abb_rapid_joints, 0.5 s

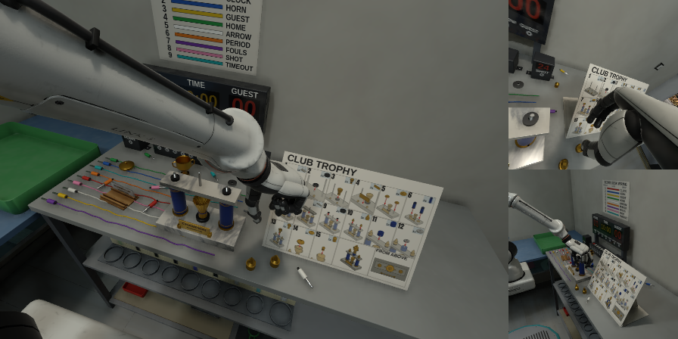R joints 24 -8 135 -31 21 31, 491 -203 191, 1 1 -100, 78 -62 0, 38, tips 21 37 176, 33 96 178, 9 96 178, -14 57 94, -30 55 84. Torso joints 574. Base. Camera 92 -240 634, 77 16 -62, 26 -96 8
MoveAbsJ [24.2,-7.8,135.2,-31.2,21.0,31.3], vmax, fine, tool0;
g_MoveTo 38.1;
Set_thumb [21.4,36.7,176.4];
Set_index [33.2,95.9,178.2];
Set_middle [8.8,96.3,177.7];
Set_ring [-13.9,56.9,93.9];
Set_little [-30.0,55.3,84.2];
Set_torso [573.6];
Set_base [0.0,0.0,0.0];

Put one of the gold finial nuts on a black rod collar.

MoveAbsJ [20.9,-2.6,133.7,-60.1,32.9,72.3], vmax, fine, tool0;
Set_thumb [21.5,36.9,176.5];
Set_index [33.2,95.8,178.3];
Set_middle [8.8,96.7,177.7];
Set_ring [-13.8,57.0,94.2];
Set_little [-29.6,55.4,84.3];
Set_base [0.1,0.0,0.0];
